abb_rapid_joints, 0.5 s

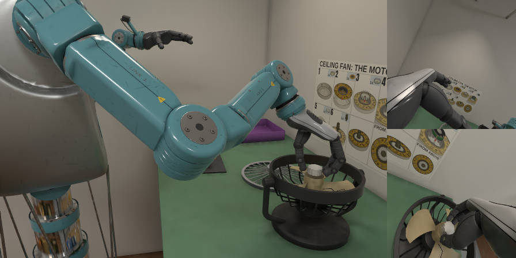R joints 33 44 -22 97 14 -96 70, 511 -440 154, 0 0 -100, 56 -83 0, 34, tips 15 22 124, 24 71 125, 6 71 125. L joints 29 30 -8 130 62 -57 66, 460 97 431, 10 -96 -26, -98 -5 -19, 96, tips 15 12 123, 21 -106 124, 4 -106 125. Torso joints 388. Base. Camera -30 -788 431, 51 81 -30, 84 -54 -2
T_ROB_R: MoveAbsJ [33.1,43.6,-22.1,96.7,14.4,-96.2,70.0], vmax, fine, tool0;
T_ROB_R: g_MoveTo 33.9;
T_ROB_R: Set_thumb [15.0,22.3,124.3];
T_ROB_R: Set_index [23.9,71.2,124.9];
T_ROB_R: Set_middle [6.5,71.2,124.8];
T_ROB_L: MoveAbsJ [29.3,29.6,-7.6,129.6,62.2,-57.1,66.1], vmax, fine, tool0;
T_ROB_L: g_MoveTo 96.0;
T_ROB_L: Set_thumb [15.1,11.9,123.1];
T_ROB_L: Set_index [21.2,-105.6,124.3];
T_ROB_L: Set_middle [4.1,-106.1,125.3];
Set_torso [388.3];
Set_base [0.0,0.0,0.0];

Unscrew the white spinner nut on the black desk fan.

T_ROB_R: MoveAbsJ [33.1,43.8,-22.2,96.4,15.0,-95.9,69.0], vmax, fine, tool0;
T_ROB_R: g_MoveTo 24.5;
T_ROB_R: Set_thumb [15.0,27.3,124.3];
T_ROB_R: Set_index [23.9,67.2,124.9];
T_ROB_R: Set_middle [6.5,67.2,124.8];
